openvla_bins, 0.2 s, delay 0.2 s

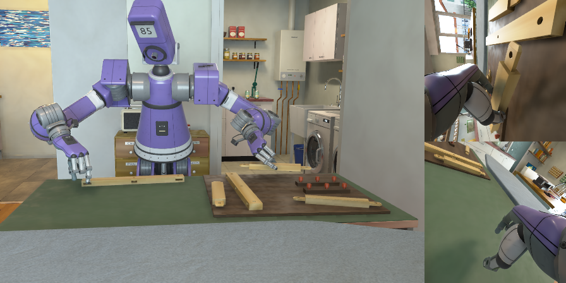R -407 113 1225, 7 98 17, 77 6 -63, 38, tips 15 11 124, 15 84 126, 6 43 74, -10 40 66. L 219 84 1392, 72 69 -5, 23 -17 96, 21, tips 15 -20 124, 15 -67 125, 6 -44 66, -10 -41 58. Base. Camera 1243, 1 -99 -17

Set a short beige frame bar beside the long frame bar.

119 130 108 118 103 135 100 128 128 128 128 128 128 128 128 128 128 128 128 93 130 115 128 144 130 17 128 128 128 128 128 128 128 128 128 128 128 128 128 128 128
